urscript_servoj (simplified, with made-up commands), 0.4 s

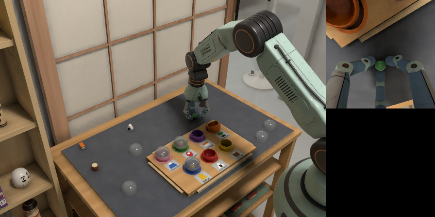R joints 94 47 87 15 47 -45, -75 -573 34, -1 0 -100, 51 -86 0, 24, tips 0 -21 147, 17 9 147, -17 9 147. Torso joints 160. Base. Camera 727 209 861, -51 -63 -58, -78 63 0
servoj([1.6376, 0.8231, 1.5245, 0.2605, 0.8198, -0.7855])
rq_move(212)
set_thumb([0.000, -0.021, 0.147])
set_index([0.017, 0.009, 0.147])
set_middle([-0.017, 0.009, 0.147])
set_torso([0.160])
set_base([0.000, 0.000, 0.0000])

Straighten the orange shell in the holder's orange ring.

servoj([1.6387, 0.8180, 1.5248, 0.2593, 0.8245, -0.7850])
rq_move(203)
set_thumb([0.000, -0.023, 0.147])
set_index([0.019, 0.011, 0.147])
set_middle([-0.019, 0.011, 0.146])
